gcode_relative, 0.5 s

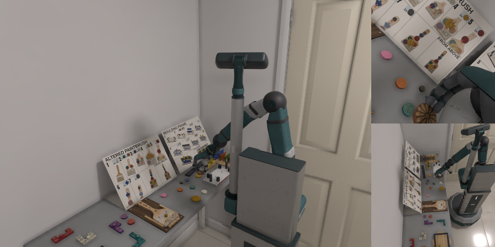R 34 438 135, 0 0 -100, -3 100 0, 32, tips 15 22 124, 22 70 125, 4 69 125. Base. Camera -1002 -315 870, 73 60 -33, 63 -78 -3

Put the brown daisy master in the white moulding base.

G91 G1 X0.0 Y0.0 Z0.0 A0.0 B0.0 C0.0 S17.1
M100 (base) 118.4 0.2 0.2
